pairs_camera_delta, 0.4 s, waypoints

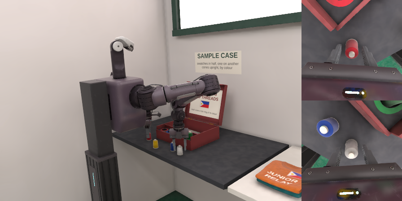R 176 289 1519, 8 98 21, 99 -5 -14, 52. L -14 245 1796, 8 97 21, -13 22 -97, 52. Base. Camera 653, -8 -97 -21

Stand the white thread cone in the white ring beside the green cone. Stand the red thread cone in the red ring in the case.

R: position x=-1 y=+1 z=+1 grip=-5 | L: rotation rx=-0.1 ry=+0.2 rz=-0.8 grip=-5 | base forward=+1 left=+0 turn_left=+0.0
